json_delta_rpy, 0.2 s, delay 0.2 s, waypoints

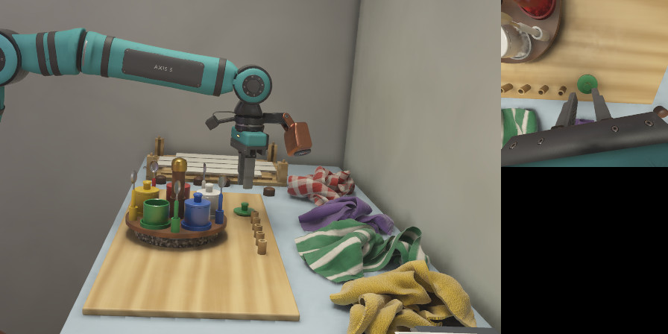R 810 41 94, 0 -1 -100, -34 94 0, 28. Camera 797 -1296 428, 2 98 -22, 100 0 7

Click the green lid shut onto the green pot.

{"arm": {"position": {"x": 4.0, "y": 8.1, "z": -16.0}, "rotation": {"roll": 0.1, "pitch": -0.3, "yaw": 0.6}}}
